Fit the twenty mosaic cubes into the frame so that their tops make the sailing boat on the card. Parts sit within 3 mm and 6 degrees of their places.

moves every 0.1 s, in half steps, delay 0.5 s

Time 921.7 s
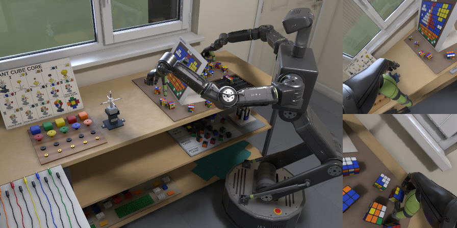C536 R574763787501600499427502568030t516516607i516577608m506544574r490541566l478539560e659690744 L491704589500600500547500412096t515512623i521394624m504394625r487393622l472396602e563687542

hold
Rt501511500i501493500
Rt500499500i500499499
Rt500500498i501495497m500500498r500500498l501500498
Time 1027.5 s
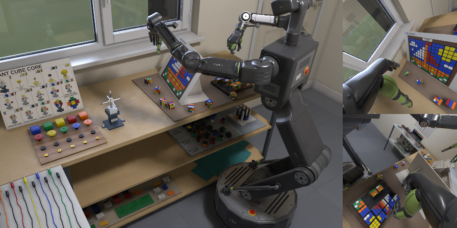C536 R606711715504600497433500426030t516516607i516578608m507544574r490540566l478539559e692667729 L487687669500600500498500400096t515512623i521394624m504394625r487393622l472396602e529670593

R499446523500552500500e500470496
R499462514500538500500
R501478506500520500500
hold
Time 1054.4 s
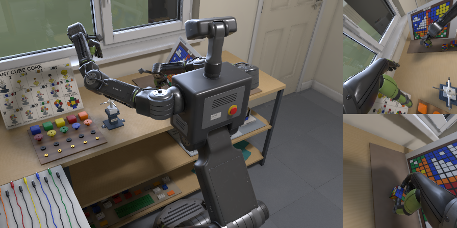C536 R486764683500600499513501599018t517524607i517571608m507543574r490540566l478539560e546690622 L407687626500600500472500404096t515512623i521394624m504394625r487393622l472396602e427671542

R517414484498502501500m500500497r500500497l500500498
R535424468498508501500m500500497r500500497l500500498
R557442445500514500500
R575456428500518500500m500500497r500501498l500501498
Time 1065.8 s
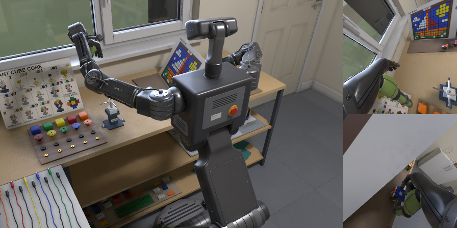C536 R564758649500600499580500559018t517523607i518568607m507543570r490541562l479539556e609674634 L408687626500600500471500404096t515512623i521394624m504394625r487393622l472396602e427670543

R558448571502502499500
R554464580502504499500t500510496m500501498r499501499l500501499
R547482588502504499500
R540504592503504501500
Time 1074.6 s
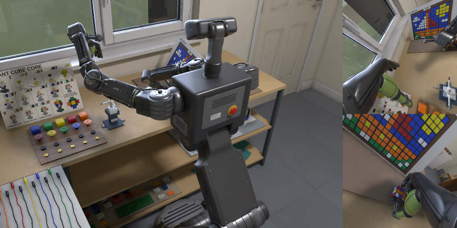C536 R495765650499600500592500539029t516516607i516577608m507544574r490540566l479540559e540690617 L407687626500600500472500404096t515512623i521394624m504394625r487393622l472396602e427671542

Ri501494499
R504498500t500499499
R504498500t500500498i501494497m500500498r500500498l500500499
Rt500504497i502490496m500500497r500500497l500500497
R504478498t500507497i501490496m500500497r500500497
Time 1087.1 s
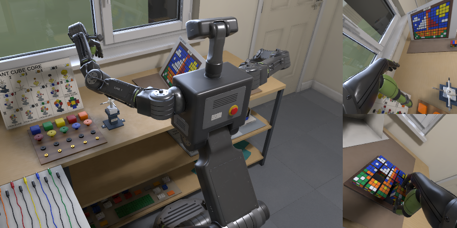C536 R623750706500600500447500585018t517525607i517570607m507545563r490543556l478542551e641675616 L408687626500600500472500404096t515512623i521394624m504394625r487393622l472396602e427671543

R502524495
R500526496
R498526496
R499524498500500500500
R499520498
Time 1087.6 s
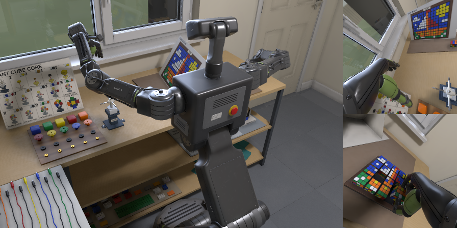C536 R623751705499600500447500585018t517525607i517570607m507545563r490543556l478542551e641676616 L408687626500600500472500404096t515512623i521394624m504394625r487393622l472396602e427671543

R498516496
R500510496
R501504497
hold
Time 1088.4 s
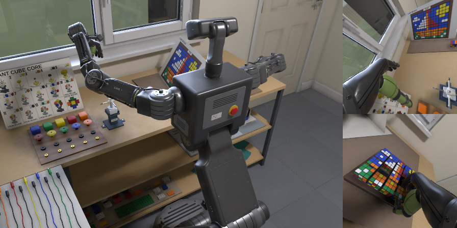C536 R623762705499600499447500585018t517525607i517570607m507545563r490543556l478542551e637681618 L408687626500600500471500404096t515512623i521394624m504394625r487393622l472396602e427671543

hold
Rt500506498i501495498
Rt500501500i500499500
Rt500498500i500502500
Rt500495501i500504500
Rt497493501i499507500m500499502r500499502l500499501
Rt499494500i499505500m500499506l501498503
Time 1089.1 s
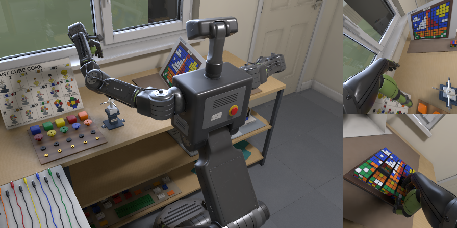C536 R623763705499600499447500585018t517525607i517570607m507545563r490543556l478542551e637682618 L408687626500600500472500404096t515512623i521394624m504394625r487393622l472396602e427671543

Rr500498506l501498505
Rm500500506r500499504l501499505
Rm500500506l500500502
Rr500500502l500500502
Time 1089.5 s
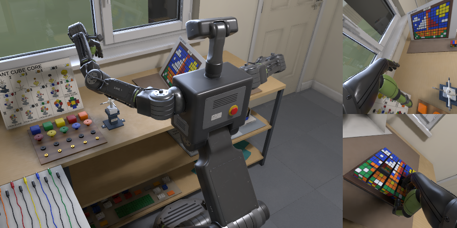C536 R623763705499600499447500585023t517521607i517573607m507545563r490543556l478542551e637682618 L408687626500600500472500404096t515512623i521394624m504394625r487393622l472396602e427671543

R498482496
R495454496r500500502l501499502
R485428490500496500500r500500502l500500502
R462414475500488500500r500500502
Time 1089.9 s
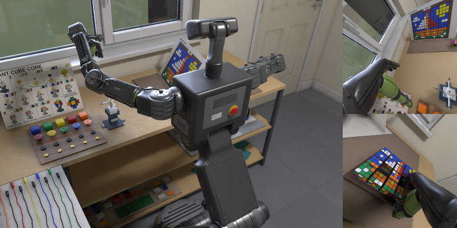C536 R624763705499600499447500585029t516516607i516577607m507544570r490541562l479539556e637682618 L408687626500600500472500404096t515512623i521394624m504394625r487393622l472396602e427671543

R442410463500484500500l500500501
R431408455502482499500m500500501
R425408452503480496500
R423408448503478496500
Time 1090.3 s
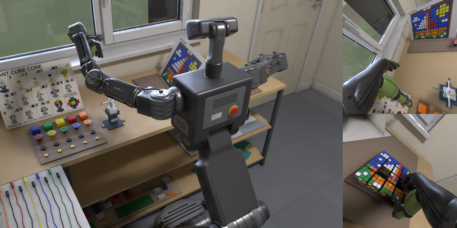C536 R623756705499600499447500585029t516516607i516577607m507544574r490541564l479539558e639679617 L408687626500600500471500404096t515512623i521394624m504394625r487393622l472396602e427671543

R422410446503478496500
R423412444504478495500
R423414444504478495500
R421414440503480496500
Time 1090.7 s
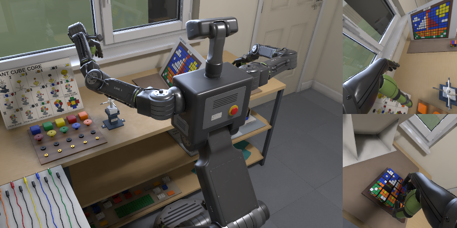C536 R610737697500600501437499577029t516516607i516577607m507544574r490541566l479539560e647672610 L408687626500600500472500404096t515512623i521394624m504394625r487393622l472396602e427671543

R419420437503480496500
R417426433504478498500
R415440430504476498500
R411460425505474497500e479484525 Le499500503
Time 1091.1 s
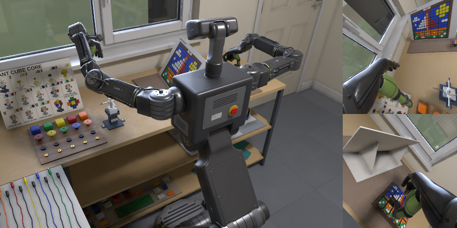C536 R593718685503600505425499566029t516516607i516577607m507544574r490541566l479539560e651670605 L408687626500600500471500404096t515512623i521394624m504394625r487393622l472396602e427671543

R411490425505476497500e478486523
R414528428505476497500e478494523
R422562430504476498500e478502523
R433582438504478500500
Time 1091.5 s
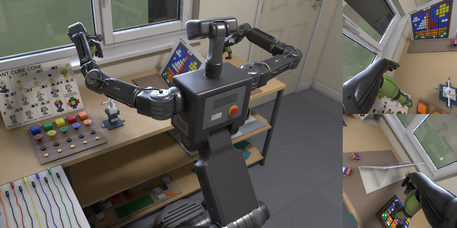C536 R575701672505600509415499553029t516516607i516577607m507544574r490541566l479539560e650668607 L408687626500600500472500404096t515512623i521394624m504394625r487393622l472396602e427671543

R444596446504482500500
R451604454503482501500
R455608458500482500500
R460610462500484500500
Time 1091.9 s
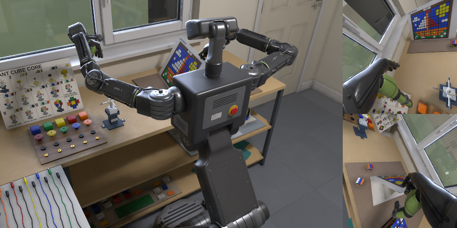C536 R556703656506599514407500536029t516516607i516577607m507544574r490541566l479539560e646666611 L408687626500600500472500404096t515512623i521394624m504394625r487393622l472396602e427671543

R464612467501486502500e463530529
R469610471501486502500e456534528
R477596478501490502500
R488574486501494502500
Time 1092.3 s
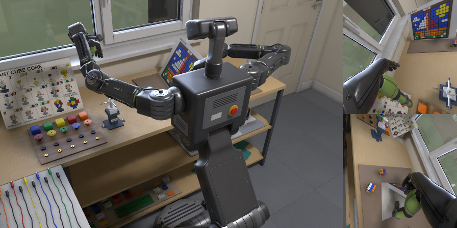C536 R544725645504599517402500522029t516516607i516577607m507544574r490541566l479539560e640669617 L408687626500600500471500404096t515512623i521394624m504394625r487393622l472396602e427671543

R496548493
R499520498
hold
hold
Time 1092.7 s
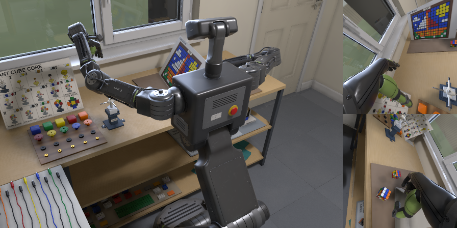C536 R536750638502599517401500511029t516516607i516577607m507544574r490541566l479539560e632675623 L408687626500600500472500404096t515512623i521394624m504394625r487393622l472396602e427671543

hold
hold
R502498499
R504498500
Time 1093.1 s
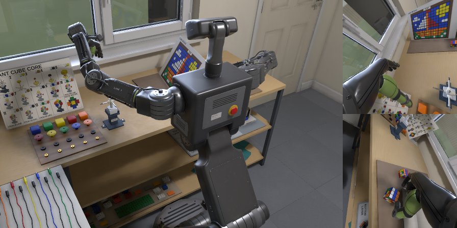C536 R535759637501599517400500509029t516516607i516577607m507544574r490541566l479539560e628681625 L408687626500600500472500404096t515512623i521394624m504394625r487393622l472396602e427671543

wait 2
R499498498
hold
R500502496499500498500
R502512490499498498500
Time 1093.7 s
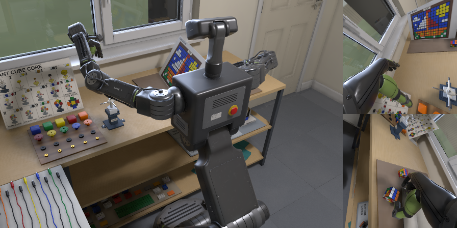C536 R535759637501599517400500509029t516516607i516577607m507544574r490541566l479539560e628681624 L408687626500600500472500404096t515512623i521394624m504394625r487393622l472396602e427671543

R502520487499498498500
R502522492499498498500
R501516497
R501508497
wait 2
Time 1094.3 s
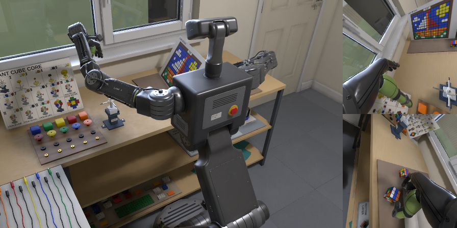C536 R535760637502599517400500509029t516516607i516577607m507544574r490541566l479539560e628681625 L408687626500600500472500404096t515512623i521394624m504394625r487393622l472396602e427671543

Rt501504499i501495500
Rt501512499i501488500
Rt501512499i501488500
Rt500501500i500500499m500500499
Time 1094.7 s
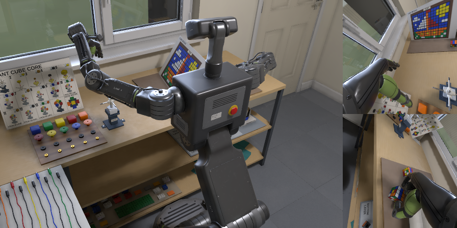C536 R536764636503599516400501508029t516516607i516577607m507544574r490541566l479539560e627683625 L408687626500600500472500404096t515512623i521394624m504394625r487393622l472396602e427671543

Rt500503499i500498498m500500497r500500498l500501498
Rt500507497i501494496r500500497l501500497
R499494498i501492497m500500497l501500497
R499468498t501510497i501490497m500500497r500500497l501501497
R502434499m500500497r500500497l501500498
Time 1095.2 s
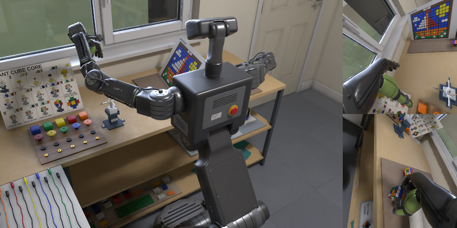C536 R536764636502599516400501508018t517524607i517569608m507544574r490541566l479539560e627683625 L408687626500600500472500404096t515512623i521394624m504394625r487393622l472396602e427671543

R511414499500508500500m500500497l500500498
R523410501500518500500m500500497r500500497l500500498
R547412507500538500500m500500497l500500498
R570418513500560500500
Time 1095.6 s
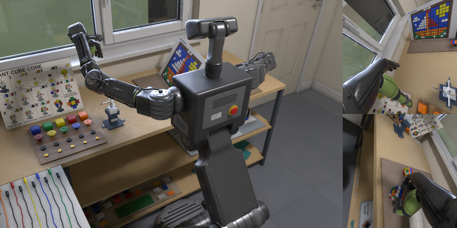C536 R536764636503599516400501508018t516524606i517570607m507544571r490541563l479539557e627683625 L408687626500600500472500404096t515512623i521394624m504394625r487393622l472396602e427671543

R582424518500570500500m500500497r499501498l500501498
R583428519500572500500
R581432520500572500500
R580440523502572499500m500501499r500501499l500501499
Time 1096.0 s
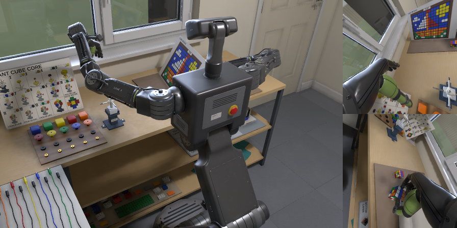C536 R538747636503599516401501514018t517524607i517569607m507544567r491540560l479540554e633676622 L408687626500600500471500404096t515512623i521394624m504394625r487393622l472396602e427671543

R580452532502572499500
R579462542500572500500
R578474561500572500500
R574490581499572498500
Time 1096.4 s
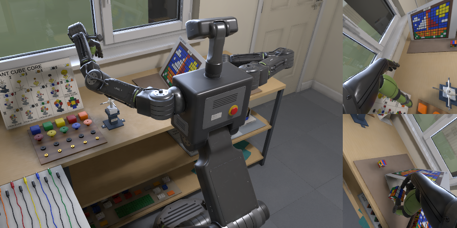C536 R555730640510599513420501560018t517524607i517569607m507544564r490541557l479541552e645672612 L408687626500600500472500404096t515512623i521394624m504394625r487393622l472396602e427671543

R570506594499570498500
R568518602501570497500e466498538 Le499500503
R563530607501572497500e456500550
R557540608502572499500e444506557
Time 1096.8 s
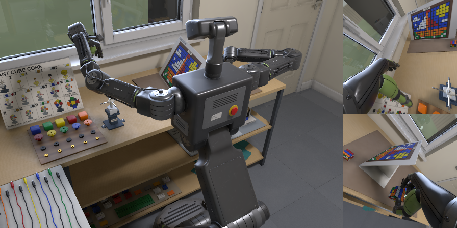C536 R573720647515599506462500593018t517524607i517569607m507545563r490542556l478542551e651670606 L408687626500600500472500404096t515512623i521394624m504394625r487393622l472396602e427671543

R547560602502570499500e433510561
R537572596502566499500e417518565
R526578583502558499500
R520580571501552497500
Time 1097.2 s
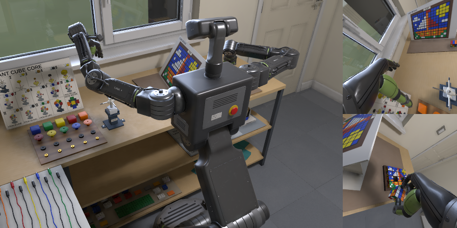C536 R589720667516599496515501599018t517524607i517570607m507545563r490542556l478542551e647670610 L408687626500600500472500404096t515512623i521394624m504394625r487393622l472396602e427671543

R513570554503540496500
R508556532504526498500
R503534514502512499500
R501512502502504499500
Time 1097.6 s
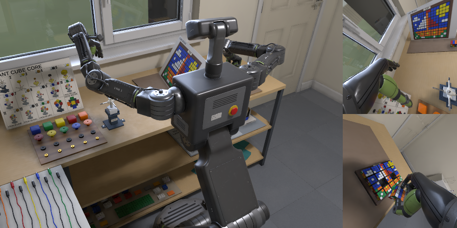C536 R599733689512599488563501577018t517524607i517570607m507545563r490542556l478542551e633672622 L408687626500600500472500404096t515512623i521394624m504394625r487393622l472396602e427671543

hold
hold
hold
hold
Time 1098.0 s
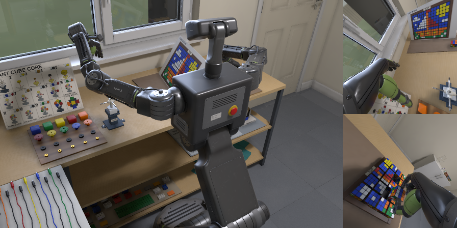C536 R603748702509598485584500554018t517524607i517570607m507545563r490542556l478542551e616679631 L408687627500600500472500404096t515512623i521394624m504394625r487393622l472396602e427671543

hold
R496498497
hold
hold
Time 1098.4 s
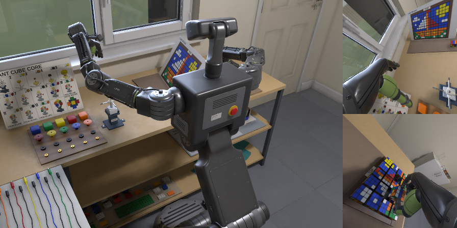C536 R603750702509598485585500553018t517524607i517570607m507545563r490542556l478542551e614680631 L408687626500600500472500404096t515512623i521394624m504394625r487393622l472396602e427671543

hold
R497502499504500503500
R496508500506500506500
R499516498
R501522497
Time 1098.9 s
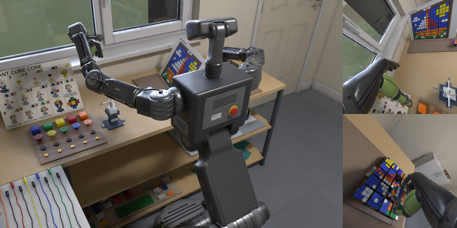C536 R602750702509598485585500553018t517524607i517570607m507545563r490542556l478542551e614680631 L408687626500600500471500404096t515512623i521394624m504394625r487393622l472396602e427671543

R499526498
R499524498
R500518496
R500510496
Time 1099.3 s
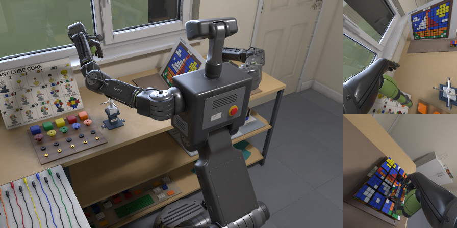C536 R602752703507599488585501553018t517524607i517570607m507545563r490542556l478542551e615681631 L408687626500600500472500404096t515512623i521394624m504394625r487393622l472396602e427671543

R499504498
hold
hold
hold
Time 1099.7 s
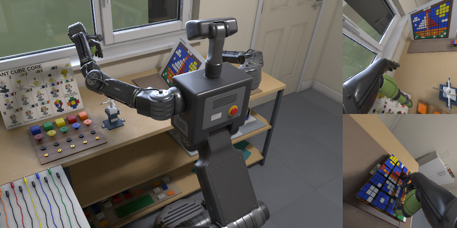C536 R602758703507599487585501553018t517524607i517570607m507545563r490542556l478542551e613684631 L408687626500600500472500404096t515512623i521394624m504394625r487393622l472396602e427671543

hold
R500496496
hold
R503494496
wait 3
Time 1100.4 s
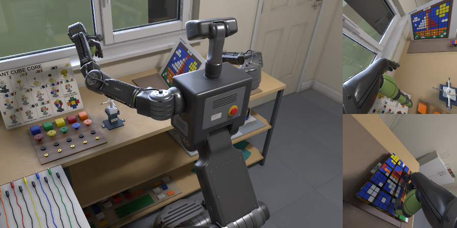C536 R602760703507599488585501553018t517524607i517570607m507545563r490542556l478542551e612685631 L408687626500600500472500404096t515512623i521394624m504394625r487393622l472396602e427671543

R499498498t500506498i501495499
Rt500499500i500499500
R498498496t500498500i500502500
Rt499495500i499504500
Rt499493501i499508500m500499503r500499502l500499501
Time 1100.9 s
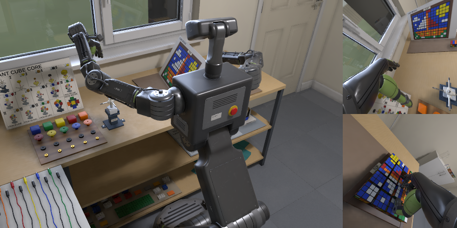C536 R602759702507599488585501553018t517524607i517570607m507545563r490542556l478542551e613684631 L408687626500600500472500404096t515512623i521394624m504394625r487393622l472396602e427671543

Rm500499507r500497503l501497503
Rt500497500m500498507r500499506l501498505
Ri500502500m500500506r500500504
Rm500500505r500500503l500500502
